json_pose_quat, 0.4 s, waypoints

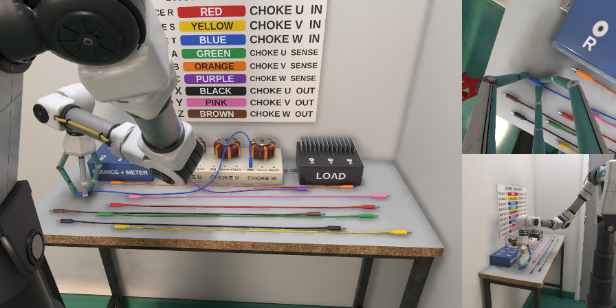R 521 39 14, 4 15 -99, -23 -96 -15, 22, tips 0 -29 201, 7 4 200, -13 6 200. Base. Camera -383 -293 616, 86 -10 -50, -14 -99 -3
{"arm": {"position": [0.521, 0.039, 0.014], "rotation": [0.076, -0.990, 0.117, -0.011], "gripper": 0.022, "thumb": [0.000, -0.029, 0.201], "index": [0.007, 0.004, 0.200], "middle": [-0.013, 0.006, 0.200]}, "base": [0.000, 0.000, 0.000]}

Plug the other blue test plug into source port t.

{"arm": {"position": [0.520, 0.037, 0.015], "rotation": [0.184, -0.976, 0.115, -0.022], "gripper": 0.019, "thumb": [0.000, -0.030, 0.200], "index": [0.012, 0.008, 0.199], "middle": [-0.002, 0.004, 0.198]}}
